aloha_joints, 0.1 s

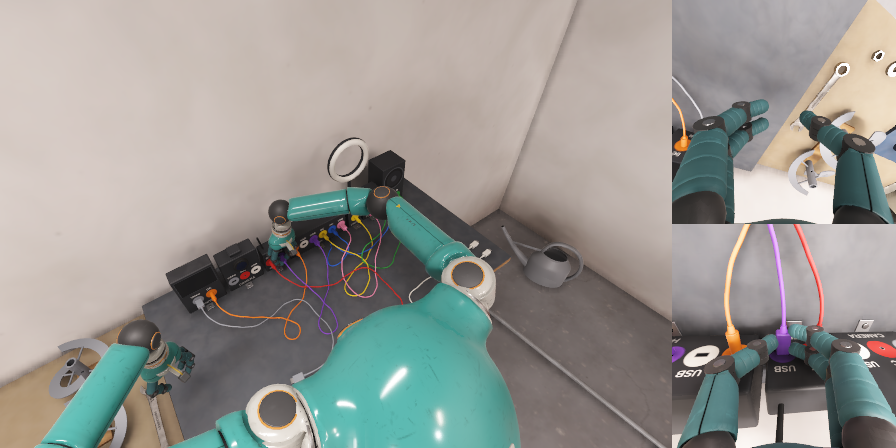R joints 106 33 -82 67 90 -74 -37, 607 -14 56, 12 9 -99, -7 99 8, 10, tips 0 -14 144, 12 13 146, -12 12 146. L joints 104 113 -85 130 96 -76 -25, 371 395 143, 11 5 -99, -41 91 0, 34, tips 0 26 145, 12 -25 146, -12 -25 146. Torso joints 428. Base. Camera -147 216 994, 60 -36 -72, -56 -82 -6
[1.810, 1.974, -1.483, 2.274, 1.676, -1.323, -0.440, 0.27, 0.000, 0.026, 0.145, 0.012, -0.025, 0.146, -0.012, -0.025, 0.146, 1.848, 0.575, -1.423, 1.173, 1.564, -1.291, -0.641, 0.08, 0.000, -0.014, 0.144, 0.012, 0.013, 0.146, -0.012, 0.012, 0.146, 0.428, 0.000, 0.000, 0.000]

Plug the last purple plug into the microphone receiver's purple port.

[1.810, 1.972, -1.483, 2.271, 1.676, -1.323, -0.440, 0.29, 0.000, 0.028, 0.146, 0.012, -0.028, 0.147, -0.012, -0.028, 0.147, 1.848, 0.573, -1.423, 1.163, 1.561, -1.287, -0.646, 0.00, 0.000, 0.019, 0.123, 0.012, -0.015, 0.131, -0.012, -0.015, 0.131, 0.428, 0.000, 0.000, 0.000]
